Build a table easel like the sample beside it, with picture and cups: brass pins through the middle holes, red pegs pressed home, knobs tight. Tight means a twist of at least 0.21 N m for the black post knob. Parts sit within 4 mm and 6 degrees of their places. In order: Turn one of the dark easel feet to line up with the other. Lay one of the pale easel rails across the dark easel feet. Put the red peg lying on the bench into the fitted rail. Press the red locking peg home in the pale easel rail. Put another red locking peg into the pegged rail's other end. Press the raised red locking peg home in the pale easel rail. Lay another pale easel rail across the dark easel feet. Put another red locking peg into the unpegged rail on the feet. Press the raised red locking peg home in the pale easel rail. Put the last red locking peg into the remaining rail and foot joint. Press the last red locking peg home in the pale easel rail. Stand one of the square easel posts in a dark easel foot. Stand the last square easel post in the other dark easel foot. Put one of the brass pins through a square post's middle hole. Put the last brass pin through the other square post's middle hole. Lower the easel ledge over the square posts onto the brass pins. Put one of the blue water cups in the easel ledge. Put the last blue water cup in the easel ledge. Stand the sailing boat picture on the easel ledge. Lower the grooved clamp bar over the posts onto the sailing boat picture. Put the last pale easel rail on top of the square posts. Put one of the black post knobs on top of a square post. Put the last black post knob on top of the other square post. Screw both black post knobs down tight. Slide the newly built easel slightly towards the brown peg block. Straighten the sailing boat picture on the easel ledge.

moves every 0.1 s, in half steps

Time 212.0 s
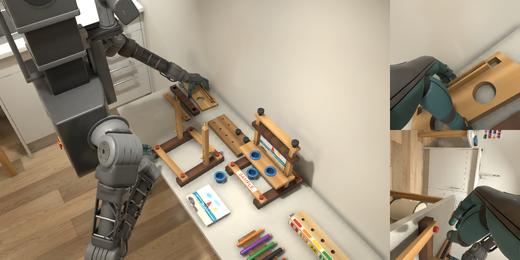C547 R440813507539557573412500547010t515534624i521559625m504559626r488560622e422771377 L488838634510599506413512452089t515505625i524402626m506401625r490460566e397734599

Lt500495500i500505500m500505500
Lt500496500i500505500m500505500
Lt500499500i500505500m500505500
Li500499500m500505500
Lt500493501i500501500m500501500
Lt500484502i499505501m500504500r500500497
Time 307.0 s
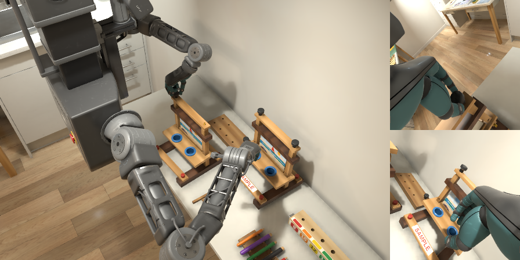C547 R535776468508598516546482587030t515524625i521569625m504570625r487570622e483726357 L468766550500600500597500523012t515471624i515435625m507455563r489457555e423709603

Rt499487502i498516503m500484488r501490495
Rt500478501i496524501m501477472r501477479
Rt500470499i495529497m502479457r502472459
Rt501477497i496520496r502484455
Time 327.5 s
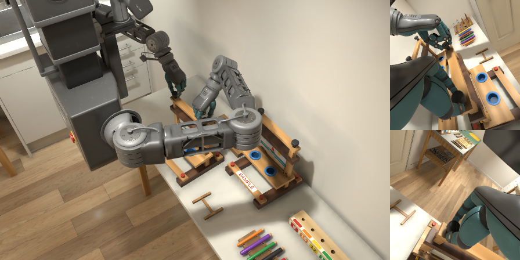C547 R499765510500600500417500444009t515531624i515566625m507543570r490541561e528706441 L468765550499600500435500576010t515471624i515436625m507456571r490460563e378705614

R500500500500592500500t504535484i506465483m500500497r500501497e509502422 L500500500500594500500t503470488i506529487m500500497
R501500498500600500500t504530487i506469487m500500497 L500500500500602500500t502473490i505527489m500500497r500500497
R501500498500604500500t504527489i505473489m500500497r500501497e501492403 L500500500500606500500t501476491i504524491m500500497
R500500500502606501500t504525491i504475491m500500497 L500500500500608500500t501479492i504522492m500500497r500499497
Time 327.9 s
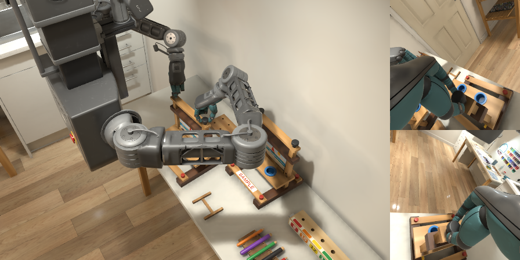C547 R499765510500600500401500512009t514531624i518566625m507544566r490542558e529706424 L468765550499600500501500600010t515471624i515436625m507456567r490460559e393709613

R501500498501608498500t503523492i501476491m500501498r500501498 L500500500500608500500t501481494i503520493m500500497
R501500498500602500500t507530488i499469486m500501498e485480415 L500500500500602500500t501482495i503519494m500500497r500499498e591500474
R500500500500592500500t508532486i504468486m500501499r500501499 L500500500502594501500t501481494m500499498r500499499e583482472
R500500500501586498500t507530488i505471488e485462447 L501500503502586501500i503520493r500499499
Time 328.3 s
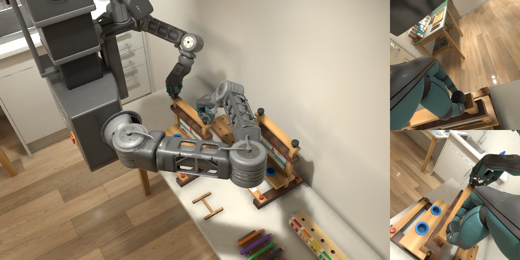C547 R499765510500600499434500576010t514530624i515566625m507545563r490543556e526703407 L468765550500600500568500573011t515471624i515436626m507456563r490458557e412708608

R498500499501578498500t506528489i505473489 L499500502502578501500r500499499
R498500499503572499500 L500500500500572500500
R500500500500564500500t507533486i499467485 L500498500500564500500e540486479
R499498502500540500500t511543476i495459475 L500500500500540500500t501480494r500499500
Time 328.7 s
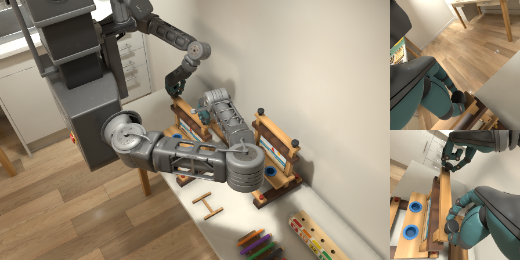C547 R499765510500600500482500598007t510532623i526563625m507545563r490543556e524697401 L468765550499600500596501528011t515471624i515436626m507455563r490457556e422707603

R499498502500516500500t515543475i498458473 Li504521493
R500500500t516537481i503463481m500501499r500501499
Rt515530487i503470487m500501497r500501498
Rt509521492i502478492m500500498 Lt501483495i502517494
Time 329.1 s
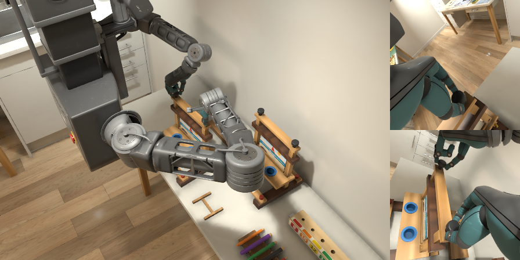C547 R499765510500600500488499599010t521531624i515566625m507546562r490544555e524697401 L468765550500600500597500522011t515471624i516436626m507455563r490456556e423706602

Rt496509498i502491498m500499500r500499500 Lt500493498i500507498
R499500502500498500500t491500500i502501500m500499502r500499501 L500500500500498500500t500501500i500499500
R499500502500496500500t491498499i502503500m500500502 L500500500500496500500t500503500i500497500
R500500500500492500500t493497499i501504500r500500501 L500500500500492500500t500504500i500496500
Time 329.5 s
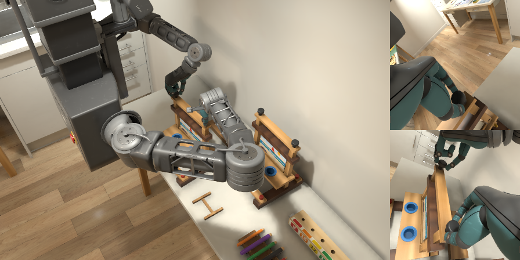C547 R499765510500600500487500599013t517529624i516569625m507545562r490543555e524697401 L468765550499600500597500524014t515473624i516433626m507455563r490456556e423706603

R498500499500472500500t496492500i500505500m500499505r500499504e502500501 L500500500500472500500t501505500i500495500m500501504r500502504e486494508
R500500500500448500500t499492500i499505500m500499506r500499505 L500500500500448500500t501503500m500502507r500503506
R502500501500432500500t501496500i499500500m500500506r500499506e508534514 L501500503500432500500t500501500m499501507r500503507
R502500501500420500500t502500500i499497500m500500506r500499506e513562526 L500500500500420500500m499500506r500501505
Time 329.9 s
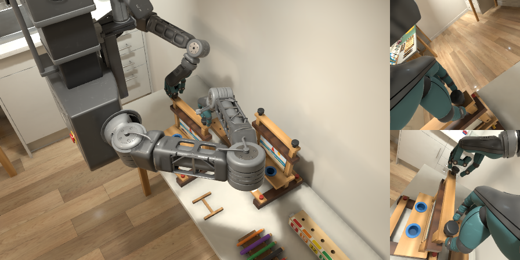C547 R499765510500600500457500590022t514522624i516574625m507544568r490542560e525700403 L468765550499600500584500554020t515477624i516429626m507457569r490460562e417706606

R500500500500410500500m500500505r500499505 L498500499500410500500i500501500m500499504r500500504
R500500500500402500500r500499503 L499498502501404498500i499501500m500500502e419498532
R500500500500396500500r500499502 L499500502500398500500m500500502
R500500500500394500500m499500501 L500500500500394500500e403496524
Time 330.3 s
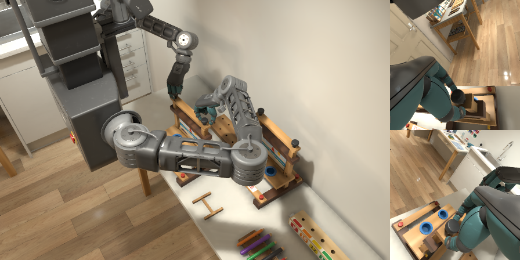C547 R499765510500600500409500541020t515523624i515571625m507544573r490540565e528709415 L468765550499600501530499595019t515477624i515429626m506457573r490460566e401706612

R502500501500392500500 L500500500498394499500
R502500501500396500500e502500596 L500500500499398497500e409488509
R500502500500402500500e497488589 L499500502501402498500
R500500500499408497500e493482579 L498500499500408500500
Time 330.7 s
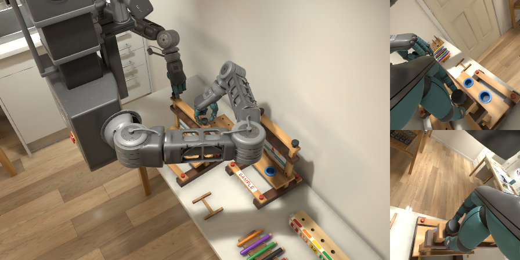C547 R499765510499600501405499468020t515523624i515571625m506544574r490540566e529709434 L468765550499600501457499590019t515477624i515429626m506457574r490460566e383704614

R502500501499416497500 L499498497498416499500
R502502501501422498500e492482558 L500500500498422499500
R500502500500440500500 L501500498498440499500
Re495484520 L501498498500470500500
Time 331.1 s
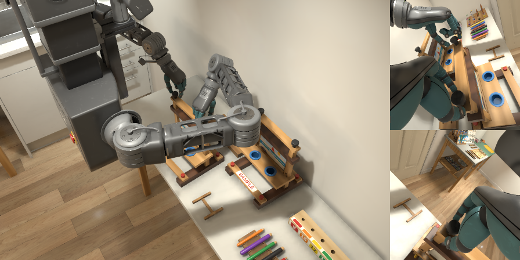C547 R499765510500600501436500423020t515523624i515571625m506544574r490540566e527706446 L468766550499600499417500555019t515477624i515429626m506457574r490460566e375703614

R500498500498494499500 L502498501501490498500
hold
R500500500500500500500 L500502500500500500500
L500500500
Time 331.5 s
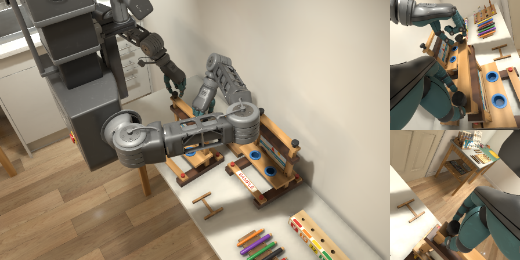C547 R499765510500600500439500421020t515523624i515571625m506544574r490540566e527705447 L468765550500600500414500552019t515477624i515429626m506457574r490460566e374703614

hold
Rt500504500i500495500 Lt500495500i500507500
hold
R500500500500502500500i500495500 L500500500499502502500t500495500i500507499
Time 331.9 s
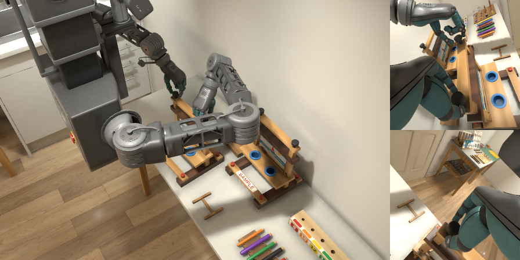C547 R499765510500600500439500421015t515526624i515568626m506544574r490540566e527705447 L468765550500600500415500552014t515474624i515434626m506457574r490460566e375703614

Rt500503501i500495500 Lt501500500i500503499
R500500500500504500500i500499500 L500500500500504500500t502485496i503517495m500500499r500500499
R500502500500504500500t501507498i501491497 Lt503470489i506530488m500500497r500500497
R500502500500520500500t503527490i505472489m500500498r500501498 L498500499500520500500t504459481i508539479
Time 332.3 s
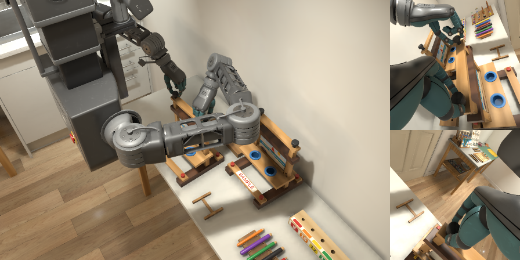C547 R499765510500600500437500423013t515527625i515566625m506544574r490540566e527705447 L468765550499600500416500554011t516473624i515437625m506457573r490460564e375703614

R500500500500548500500t505541480i508459478m500500497r500500497 L498500499500548500500t504461482i508537480m500500497r500500497
R501500498500570500500t507546474i503455471r500500497e511504449 L500500500500570500500t503464484i507535482m500500497r500500497
R501500498500584500500t513546473i497458471m501500497r500500497 L502500501500584500500t503467486i507533484m500500497e545520503
R500500500501594498500t518544475i505458472m501500497r500500497 L502500501500594500500t502471489i505529488m500500497r500500497
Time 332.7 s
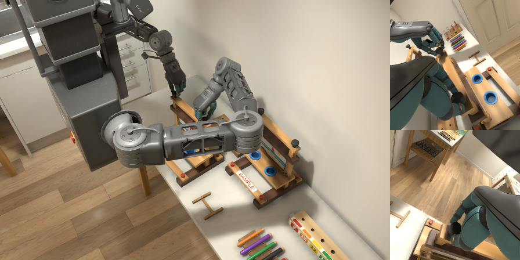C547 R499765510500600500409500458007t506531623i518563625m506544571r490540562e528706437 L468765550500600500447500585010t516472624i515437625m506457569r490460561e380704614

R499500502503600499500t518537481i505462479m500500497r500500497e506500411 L501500498499602502500t501476492i504523491m500500497
R499500502502604501500t517531486i504466484m500500497r500501497 L501500498499606502500t500480494i503520493m500500497r500499497
R500500500502606501500t514527488i504470487m500500497r500501497e495492402 L501502498499608502500t500484495i502517494m500500497e601506485
R501500498500608500500t508524491i504474490m500500497r500501497 L500500500502608501500t500486496i502514496m500500497r500499498
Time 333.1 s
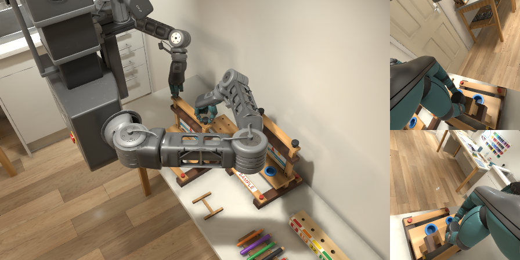C547 R499765511501600500405500532009t519530624i515564625m507544566r490541558e529705418 L468765550500600500520501598011t515472624i515437625m507456565r490459557e398707612

R501500498500602500500t502520493i504478492m500500497 L500500500502602501500t500487497m500499498r500499499
R501500498502592501500t499518494r500501498e483468430 L498500499500594500500t501484496i503517495r500499499e582490474
R500500500502586501500t501525490i500471487m500501498 L500500500500586500500t501482495i503519494m500499499r500499499
R500500500500578500500t503530488i504468486r500501499e487462467 L502500501502578501500i503518494e560486472
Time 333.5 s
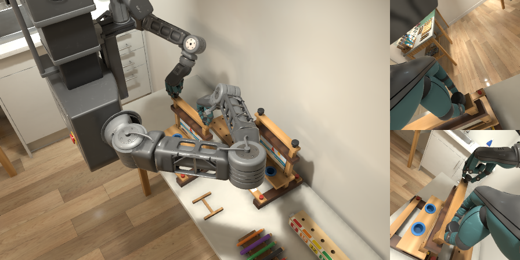C547 R499765510500600500447500585010t519529624i516565625m507544563r490542556e525700404 L468765550500600500578500562012t515473624i515437626m507456563r490457556e415706607

R498500499500572500500t503532487i506466485 L500500500502572501500t501483495i503517494
R500500500500564500500i506467485e495498481 L500500500500564500500t501485496i503516495
R500500500500542500500t501530487i506468486 L500500500500540500500i503515495
Rt501528489i506470488 L500500500502516501500
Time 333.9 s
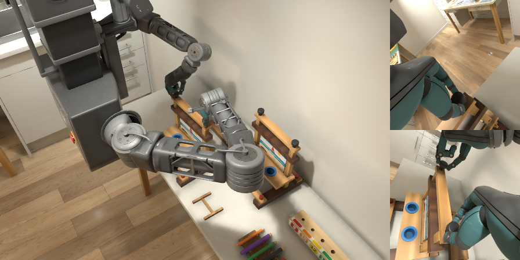C547 R499765510500600501488499599010t519529624i515564625m507545562r490543555e524698400 L468765550499600500597501523012t515473624i516437626m507455563r490457556e423705603

Rt501526490i505472489 Lt501484495
Rt500525491i505474490 L500500500
Rt500520493i504478492
Rt500509498i500490497 Lt500493498i500507498
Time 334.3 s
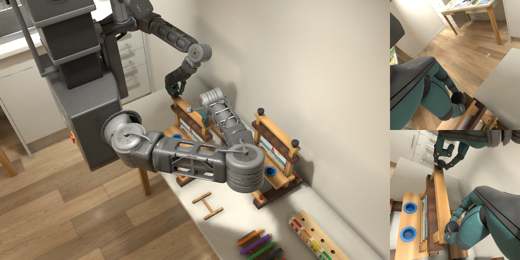C547 R499765510500600501489499599010t518529624i521564626m507545562r490543555e524698400 L468765550499600501598501522012t515473624i516436626m507455563r490457556e424705602

R500502500500498500500t502500500i495500500 L500500500498498499500t500501500i500499500
R500502500500496500500t502498500i498502500 L500502500498496499500t500503500i500498500
R500500500500494500500t502496500i499504500 L500502500500494500500t500504500i500496500
R500500500500476500500t499495500i499506499m500499504r500499503 L500500500500476500500t500505500i500493500m500501504r500501503
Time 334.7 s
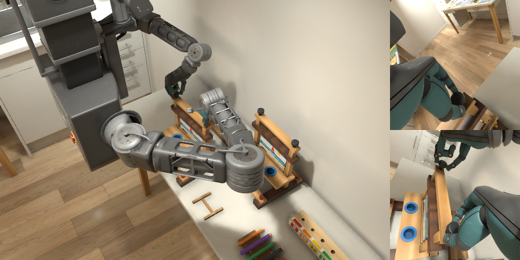C547 R499765510500600501486499599015t519526624i515567626m507545562r490543555e524698400 L468766550499600500597501525016t515476624i516434626m507455563r490457556e423706603

R500500500500450500500t498495500m500498507r500498506 L500500500500450500500t500502500m500502507r500501505e471500518
R499500502500432500500t497498500i500502500m500498507r500498508e508530514 L499500502500432500500i500498499m500502507r500501505
R500500500500422500500m500500506e512560528 L500500500500422500500t500499500m500500506r500501506
R500502500500410500500m500501505r500500504 L500500500500412500500i499501500m500499505r500501505
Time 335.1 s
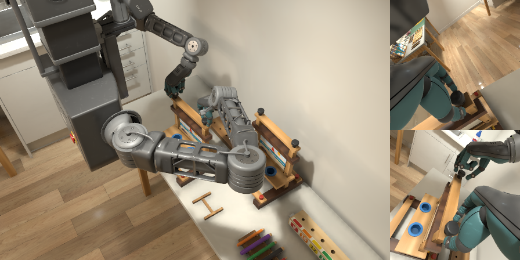C547 R499765510500600500445500584020t516522624i515571626m507543570r490540563e525704404 L468766550499600500577500564020t515478624i516429625m507457571r490459562e415706607

R500500500500402500500t499501500 L499500502501402498500r500501504e420500530
R500500500500396500500r500500502 L499500502501396498500
R500500500500394500500 L499500502500394500500e402496526
R500500500500392500500 L498500499498394499500
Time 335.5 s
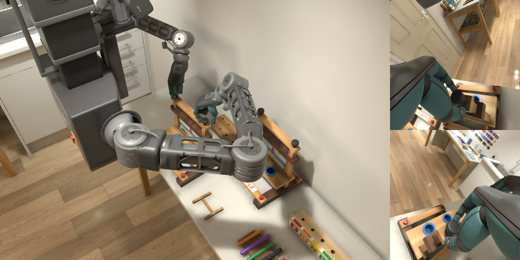C547 R499765510500600500403500525020t515523624i515571626m507544574r490541566e529710419 L468766550499600501513499599020t515477624i515429626m507456574r490460566e397706613

R500500500500396500500e504502597 L500500500499398497500e410488512
R500502500501400498500e498490591 L500498500499402497500
R502500501499406497500e494482582 L500500500500408500500
R502500501499416497500 L498500499498414499500
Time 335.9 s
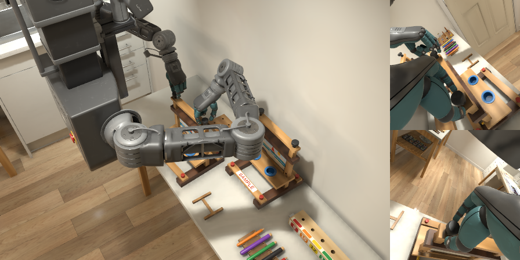C547 R499765510500600501411500454020t515523624i515571626m507544574r490541566e528709438 L468765550499600501445499583020t515477624i515429626m507456574r490460566e380703614

R500502500499422497500e489488558 L498500499498420499500
R498500499500438500500e493478544 L499498497498438499500
R502498501500466500500 L503498499500466500500
hold
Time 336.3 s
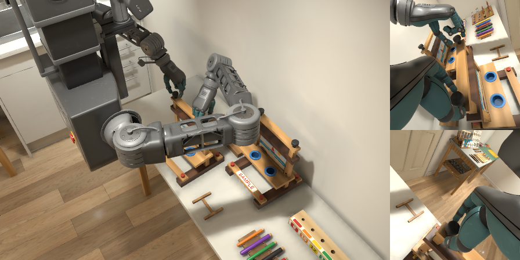C547 R499764510500600501439500421020t515523624i515571626m507544574r490541566e527706447 L468765550500600500415500552020t515477624i515429626m507456574r490460566e375702614

R500502500
hold
hold
Rt500504500i500494500 Lt500496500i500506500
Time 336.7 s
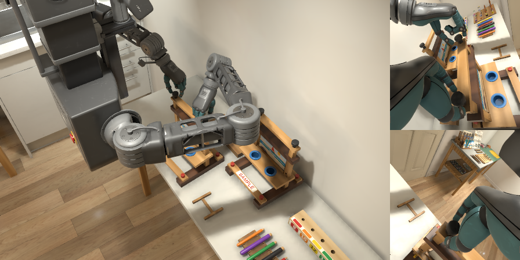C547 R499765510500600501439500421019t515523624i515571626m507544574r490541566e527706447 L468765550499600500414500552019t515477624i515429626m507456574r490460566e375702614

R501500498498502499500 L498502499500502500500
Rt500504500i500494500 Lt500496500i500506500
R500500500500502500500t500504500i500495499 L500500500500502500500t500496500i500502500
R500500500500504500500t500508498i501489497 L500500500500504500500t500493498i501510497
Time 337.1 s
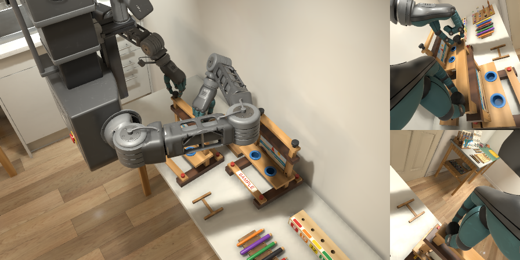C547 R499765510500600500438500422013t515527625i515566626m507544574r490541566e527706447 L468765550499600500415500553013t515473624i515434626m507456574r490460566e375702614

R500500500500510500500t503528490i505471488m500500498r500500497 L500500500500510500500t502473490i505529488m500500498r500500498
R500500500500534500500t506543479i509458477m500500497 L500500500500534500500t505458479i509542476m500500497r500500497
R502500501500560500500t506543478i508458476m500500497r500500497e510500459 L500500500500560500500t506456477i508544473m500500497r500500497
R502500501500578500500t506542479i506459477m500500497r500500497 L502500501500576500500t506459479i504541475m500500497r500500497e533516503
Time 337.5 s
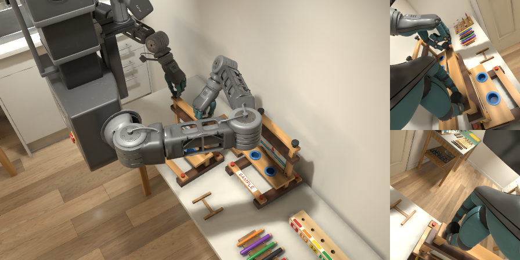C547 R499765510500600500417500444010t513529624i516564625m507544571r490541563e528706442 L468765550500600500435500576009t515471624i516436625m507456571r490460563e377703614

R500500500500588500500t507538482i507461479m500500497 L502500501500588500500t506466485i506535482m500500497r500500497
R498500499502598501500t507532486i506466484m500500497r500500497 L500500500499600502500t504474490i505529488m500500497r500500497
R501500498503604499500t507528490i505471488m500500497r500501497e503500404 L501500498500606500500t503482494i503521492m500500497r500499497
R501500498501606498500t506523492i504476491m500500497 L501500498500608500500t500483495i503519494m500500497r500499497
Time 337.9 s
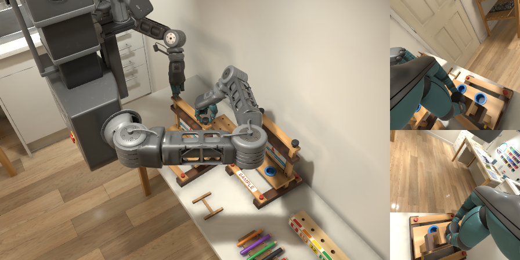C547 R499765510501600500401501513011t514528624i515564625m507544567r490541559e529707426 L468765550500600500501500600011t518472624i515436625m507456567r490459559e390707613

R500500500500606500500t505519494i504480493m500500497r500501497e491488404 L500500500500608500500i503520493m500500497r500499497
R500500500502604501500t504516495i502483494m500500497 L500500500500604500500t500480494i504522492m500500497r500499498
R501500498502598501500m500501498r500501498e484474424 L500500500502598501500t500478492i504524491e589498475
R500500500500590500500t505521493i502478492e484462440 L500500500502590501500t501474490i505527489m500499498r500498499e578484474
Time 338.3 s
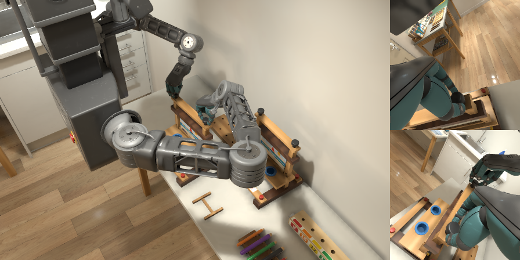C547 R499765510500600500435500576012t515528624i515564625m507544563r490542556e527703408 L468766550500600500568500573011t517472624i515436625m507456564r490458556e410708609

R500500500501582498500t505524492i504476491m500501499r500501499 L500500500502582501500t501476492i505525490
R498500499501574498500t504528490i505473489 L499500502500574500500t500478492i504524490e555490474
R498500499500570500500t504529489i504471488 L500500500500570500500t500486496i501516495
R500500500500554500500t504530489i506471488 L500500500500554500500i499516495
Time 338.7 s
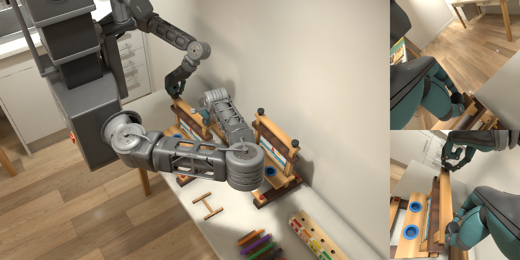C547 R499765510500600500482500598011t516528624i515564625m507545563r490543555e524697401 L468766550500600500596500528012t515472624i515436625m507455562r490456555e421705604

R500500500500528500500t503529489i505472488 L500500500500526500500t503485496i503515495
Rt503527490i505474489 Lt502486496i502515495
Rt503525491i504475490 L500500500502500501500
Ri504476491 Lt501485496
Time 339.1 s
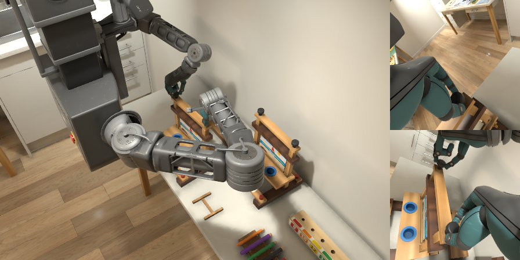C547 R499765510500600500489500599012t516528624i515564625m507545563r490543555e524697401 L468766550499600500598501522012t516472624i516436625m507455562r490456555e423706602

Rt502524492i504477491 Lt501484495i502517494
Rt502517495i503483495 Lt501488497i502512496
R500500500500498500500t500505499i499494499 L500500500500498500500t500497499i501504499
Rt500499500i499501500 L500500500500496500500t500501500i500499500
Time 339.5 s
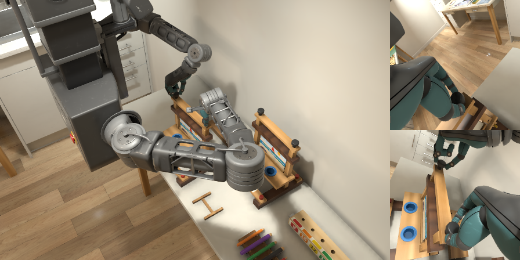C547 R499765510500600500488500599013t516527624i515565626m507545563r490543555e524697401 L468766550499600501597501523013t516473624i516435625m507455562r490456555e423705602

R500500500500496500500t500497500i499503500 L499500502500496500500t500503500i500497500
R500502500500488500500t500495500i500505500m500500501r500500501 L500500500500490500500t500504500i500496500
R500500500500466500500i500505500m500500502r500498505 L500500500498466499500e481498512
R500500500500444500500t499498500m500498507r500497506e505516512 L500500500500442500500t500501500
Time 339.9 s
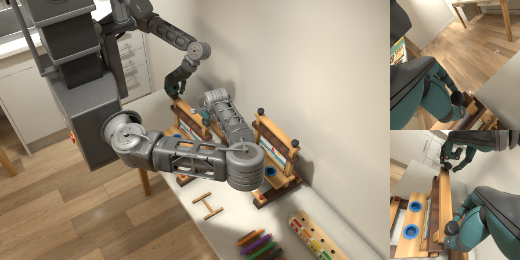C547 R499765510500600500472500596020t516522624i515570626m507545564r490542559e524697401 L468765550500600500592500539019t516477624i515431625m507455562r490456555e421705603

R499500502500432500500m500498508r500498507e509544517 L499500502500430500500i500498500m500501502r500501502e454502524
R500502500500420500500m499499507r500499505e513562526 L500502500500420500500m500501506r500502505
R500498500500408500500m499500502r500500504 L502500501501410498500m500501507r500503506
R500500500500400500500m500500502 L499500502500402500500m499500506r500502506
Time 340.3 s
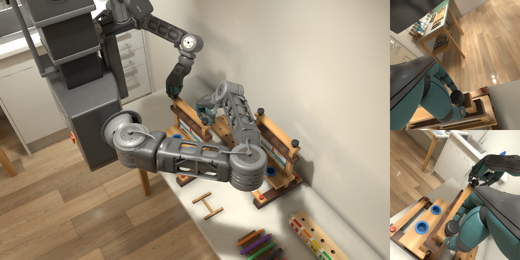C547 R499765510500600500422500563020t515522624i515572626m506543571r490540565e526706407 L468766550499600501553499585019t516477624i515430625m507457569r490459561e410706609

R499500502502394501500m500500502 L499500502498396499500m499500505r500501505e407498529
R499500502500392500500 L500500500498394499500m500500504r500500504
R500500500500392500500m500501502e507502599 L500500500501394498500t499500501m500500502
R500500500500398500500 L500500500501398498500m500500502e412488509
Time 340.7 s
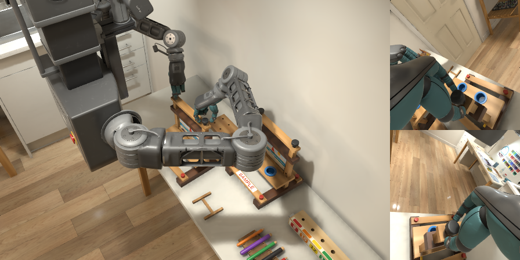C547 R499765510499600501400500490020t515522624i515572626m506543574r490540566e529710426 L468766550499600501479499598019t515477624i515429625m506457573r490460566e390706613

R502500501498404499500e496484590 L498500499498404499500
R502500501499410497500 L500498500498410499500
R503502499499416497500 L500500500500418500500
R501502498501422498500e491484555 L499498497500424500500
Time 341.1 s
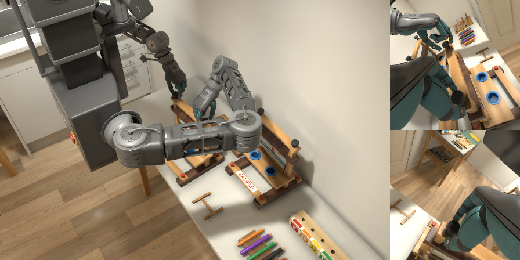C547 R499765510500600500426500433020t515522624i515572626m506544574r490540566e528708442 L468766550499600500425499566019t515477625i515429625m506457574r490459566e377703614

R500500500500446500500 L501498498498446499500
R500498500498476499500e495480520 L500500500499474497500
hold
L500500500
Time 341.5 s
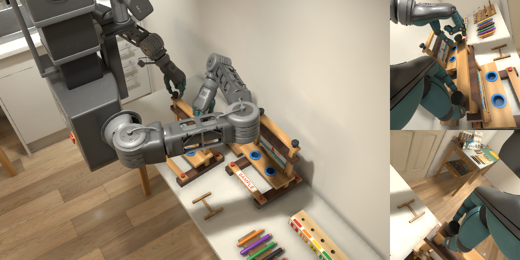C547 R499765510500600500439500421020t515522624i515572626m506544574r490540566e527704447 L468766550500600500414500552019t515477625i515429625m506457574r490459566e374703614

Rt500502500i500496500 Lt500496500i499502500
Rt500505500i500493500 Lt500493500i499505500
R500502500502502501500i500493500 L500500500499502502500i500505500
Rt500504500i501494499 Lt500495500i500506500
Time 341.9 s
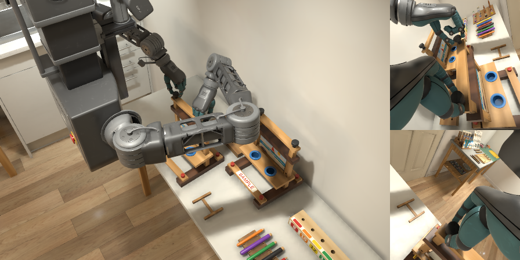C547 R499765510500600500438500421014t515526624i515566626m506544574r490540566e527705447 L468765550499600499415500552012t515472625i515432626m506457574r490459566e374703614

R502500501500502500500t500502500i501495499 Lt501488496i502511497m500500499
R500500500500504500500t502522493i504477491m500500498r500500499 L500500500500502500500t503472489i504526490m500500497r500500497
R500500500500506500500t504538483i507462481m500500497r500500497 L500500500500506500500t504464484i506534484
R500500500500526500500t505542479i508460477m500500497 L500500500500526500500t504468486i506531486m500500497r500500497
